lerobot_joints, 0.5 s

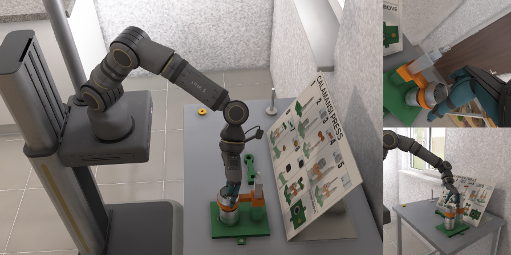R joints 34 30 6 90 -47 60 82, 425 -319 974, -20 2 -98, 0 -100 -2, 59, tips 13 -9 104, 14 88 104, 4 37 69. Torso joints 558. Base. Camera 383 -985 1896, -4 70 -71, 100 -1 -8
{"j1.pos": 34.0, "j2.pos": 30.2, "j3.pos": 6.4, "j4.pos": 90.0, "j5.pos": -47.4, "j6.pos": 59.9, "j7.pos": 82.3, "grip.pos": 74, "thumb_x.pos": 12.7, "thumb_y.pos": -9.2, "thumb_z.pos": 103.7, "index_x.pos": 14.0, "index_y.pos": 88.1, "index_z.pos": 104.3, "middle_x.pos": 4.4, "middle_y.pos": 37.3, "middle_z.pos": 69.0, "t1.pos": 558.2, "forward.pos": 0.0, "left.pos": 0.0, "turn_left.pos": 0.0}

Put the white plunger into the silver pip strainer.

{"j1.pos": 33.0, "j2.pos": 28.5, "j3.pos": 7.2, "j4.pos": 89.4, "j5.pos": -46.3, "j6.pos": 62.3, "j7.pos": 81.6, "grip.pos": 56, "thumb_x.pos": 12.7, "thumb_y.pos": -0.4, "thumb_z.pos": 104.3, "index_x.pos": 12.4, "index_y.pos": 73.6, "index_z.pos": 104.9, "middle_x.pos": 5.6, "middle_y.pos": 37.0, "middle_z.pos": 62.3, "t1.pos": 558.3, "forward.pos": 0.1, "left.pos": -0.2, "turn_left.pos": 0.0}
